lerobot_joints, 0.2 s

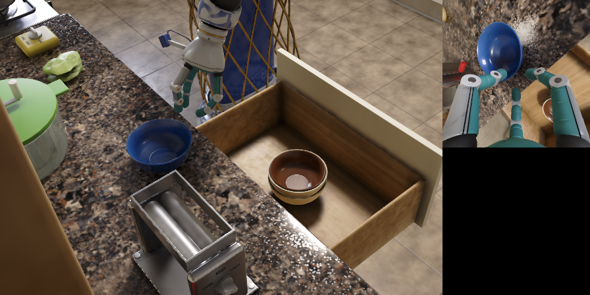R joints -2 7 30 18 26 -29 -114, 641 -701 366, 7 -52 -85, -11 84 -53, 37, tips 0 -27 147, 23 13 147, -23 13 147. Torso joints 827. Camera 1415 -1117 1096, -60 38 -70, 59 80 -8
{"j1.pos": -1.8, "j2.pos": 6.9, "j3.pos": 29.8, "j4.pos": 17.9, "j5.pos": 25.7, "j6.pos": -29.3, "j7.pos": -114.2, "grip.pos": 26, "thumb_x.pos": 0.0, "thumb_y.pos": -26.9, "thumb_z.pos": 146.5, "index_x.pos": 23.0, "index_y.pos": 13.0, "index_z.pos": 146.5, "middle_x.pos": -22.9, "middle_y.pos": 13.1, "middle_z.pos": 146.5, "t1.pos": 826.9}

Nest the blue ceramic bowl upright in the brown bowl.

{"j1.pos": -3.1, "j2.pos": 7.0, "j3.pos": 29.3, "j4.pos": 16.7, "j5.pos": 24.3, "j6.pos": -27.9, "j7.pos": -114.8, "grip.pos": 20, "thumb_x.pos": 0.0, "thumb_y.pos": -21.9, "thumb_z.pos": 145.5, "index_x.pos": 17.0, "index_y.pos": 10.0, "index_z.pos": 144.5, "middle_x.pos": -16.9, "middle_y.pos": 9.1, "middle_z.pos": 144.5, "t1.pos": 826.8}
